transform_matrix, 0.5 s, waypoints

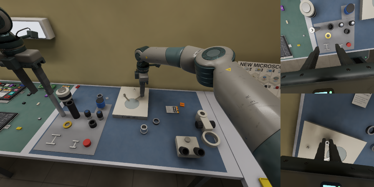R 735 50 61, -1 1 -100, -98 -19 0, 14. L 495 448 253, 0 0 -100, 0 -100 0, 60. Base. Camera 140 10 580, 75 7 -66, 9 -100 0
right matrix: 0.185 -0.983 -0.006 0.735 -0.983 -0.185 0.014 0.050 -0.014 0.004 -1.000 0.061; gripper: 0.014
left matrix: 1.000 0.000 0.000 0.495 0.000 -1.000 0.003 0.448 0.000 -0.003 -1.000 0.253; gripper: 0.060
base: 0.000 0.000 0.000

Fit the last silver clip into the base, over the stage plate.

right matrix: 0.171 -0.985 -0.005 0.734 -0.985 -0.171 0.019 0.050 -0.019 0.002 -1.000 0.055; gripper: 0.000
left matrix: 1.000 0.000 0.001 0.495 0.000 -1.000 0.003 0.448 0.001 -0.003 -1.000 0.253
